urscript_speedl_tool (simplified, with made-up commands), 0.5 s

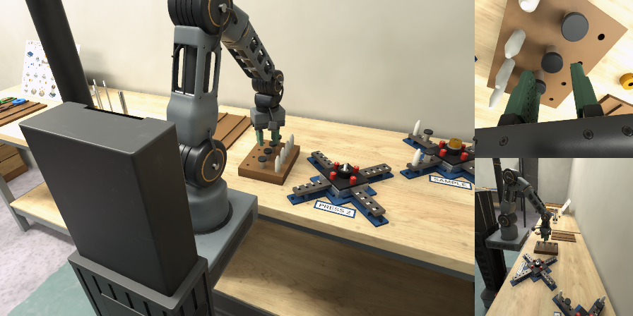R 72 493 870, 0 100 -1, -97 -1 -25, 38. Base. Camera 1465, -3 54 84, 100 5 0

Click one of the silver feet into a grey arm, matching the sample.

speedl(in_tool([0.001, -0.005, 0.090, -0.01, -0.02, 0.00]), a=5)
rq_move(153)
set_base([0.000, 0.000, 0.000])
